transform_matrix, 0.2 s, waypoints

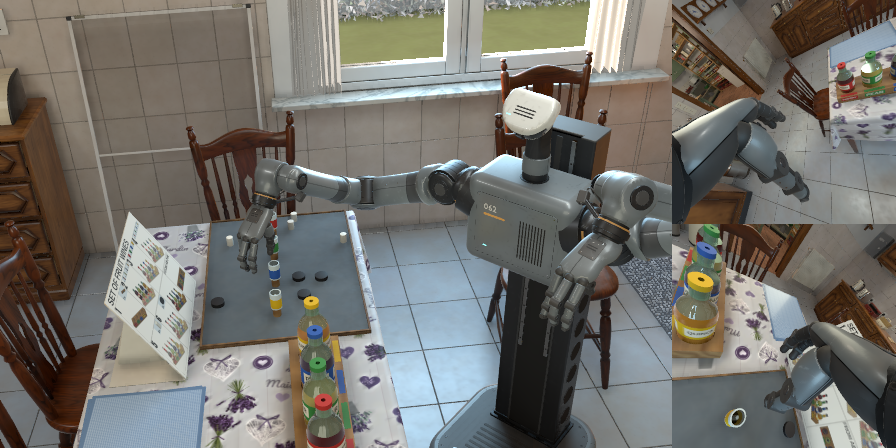R 505 -510 234, 1 0 -100, 98 19 0, 69, tips 17 4 123, 27 89 125, 6 89 125, -13 41 66. L 461 298 459, 1 -1 -100, -99 17 -1, 96, tips 17 13 122, 29 -106 123, 6 -107 125, -18 -107 121. Base. Camera 1532 725 1321, -62 -58 -53, -66 75 -4
right matrix: -0.192 0.981 0.005 0.505 0.981 0.192 -0.001 -0.510 -0.002 0.005 -1.000 0.234; gripper: 0.069; thumb: 0.017 0.004 0.123; index: 0.027 0.089 0.125; middle: 0.006 0.089 0.125; ring: -0.013 0.041 0.066
left matrix: -0.172 -0.985 0.011 0.461 -0.985 0.172 -0.008 0.298 0.006 -0.012 -1.000 0.459; gripper: 0.096; thumb: 0.017 0.013 0.122; index: 0.029 -0.106 0.123; middle: 0.006 -0.107 0.125; ring: -0.018 -0.107 0.121
base: 0.000 0.000 0.000

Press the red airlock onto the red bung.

right matrix: -0.045 0.999 -0.004 0.472 0.999 0.045 -0.002 -0.558 -0.002 -0.004 -1.000 0.217; thumb: 0.017 0.003 0.123; index: 0.027 0.090 0.124; ring: -0.013 0.041 0.067
left matrix: -0.172 -0.985 0.011 0.461 -0.985 0.171 -0.007 0.298 0.005 -0.012 -1.000 0.459
